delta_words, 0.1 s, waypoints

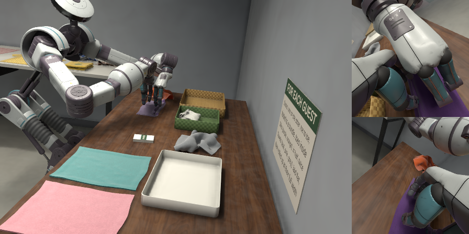R -127 558 1838, 0 100 -1, 15 1 99, 50, tips 21 23 153, 30 94 154, 6 93 154. L -48 556 1824, 0 100 1, 15 -1 99, 50, tips 21 -23 153, 29 -93 155, 6 -93 154. Base. Camera 1402, 3 33 94, 100 -9 0

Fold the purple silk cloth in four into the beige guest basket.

R left 1 down 9 tipaway 0 close 1t500500500i500500500m500500500 L right 1 down 9 ccw 1 close 1t500500500i500500500m500500500 B500500500
